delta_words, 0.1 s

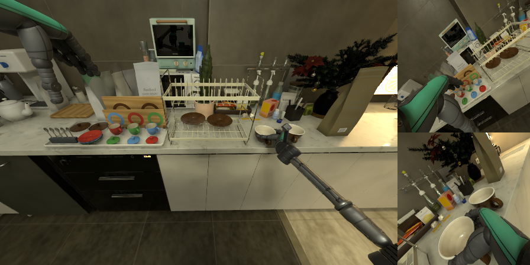R 367 421 575, -37 36 86, 92 -1 40, 92, tips 16 -11 123, 21 97 126, 4 94 127, -12 92 121, -28 93 107. L -250 75 282, 0 99 17, 0 17 -99, 96, tips 15 12 123, 21 -106 124, 4 -106 125, -13 -107 122, -28 -104 102. Base. Head 0 30. Camera 472, 0 58 81, 100 0 0

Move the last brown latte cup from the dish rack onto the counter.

R left 1 up 2 away 1 tipaway 0 close 15t499535503i499471500m500487499r500500500l501500500 L away 1 B500500500 E500500
